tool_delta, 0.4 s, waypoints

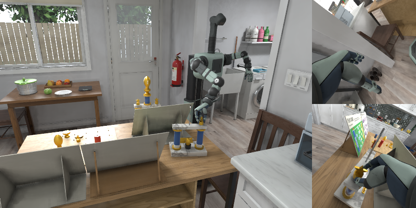R 274 515 1110, 3 88 -47, -100 0 -7, 12, tips 13 21 104, 13 53 105, 6 38 53, -8 36 47. L 912 460 1971, 1 100 0, 2 0 100, 81, tips 13 10 103, 18 -89 104, 3 -90 105, -11 -90 102. Base. Camera 1507, 0 34 94, 100 -1 0

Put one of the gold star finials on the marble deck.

R500501500499501503503t501498500i500502500m500500501r500500501 L501500499 B500500500
